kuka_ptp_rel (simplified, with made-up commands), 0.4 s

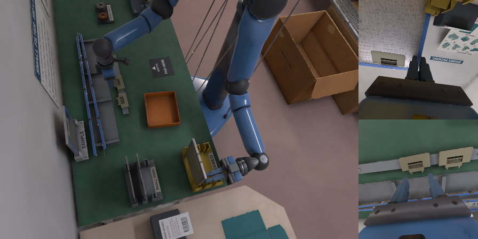R joints -25 30 64 0 -94 27, 562 12 54, 0 0 -100, 3 100 0, 50. L joints 85 6 79 91 -86 -95, 338 593 166, 100 -3 1, 3 100 0, 9. Torso joints 702. Base. Camera 600 696 1082, -24 -35 -90, -93 35 12

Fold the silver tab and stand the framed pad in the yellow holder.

R: PTP_REL {A1 -0.02, A2 0.07, A3 -0.14, A4 -0.01, A5 0.04, A6 0.02}
L: PTP_REL {A1 -0.10, A2 0.48, A3 -2.35, A4 0.11, A5 0.07, A6 -1.85}
L: GRIP(0.0)
